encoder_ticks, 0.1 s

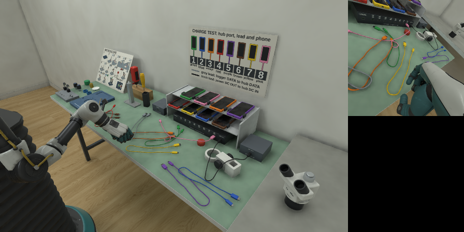R joints -6 21 111 -14 -89 82, 374 -415 815, 13 4 -99, 25 -97 0, 13, tips 18 27 107, 17 66 108, 6 43 74, -10 40 66, -21 39 60. Torso joints 359. Base. Camera -262 -978 1442, 78 35 -52, 39 -92 -4
1980,2288,3305,1886,1040,2984,13,18,27,107,17,66,108,6,43,74,-10,40,66,-21,39,60,359,0,0,2048

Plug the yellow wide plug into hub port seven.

1980,2289,3303,1888,1042,2984,13,18,27,107,18,67,108,6,43,74,-10,41,65,-21,39,60,359,3,-3,2048
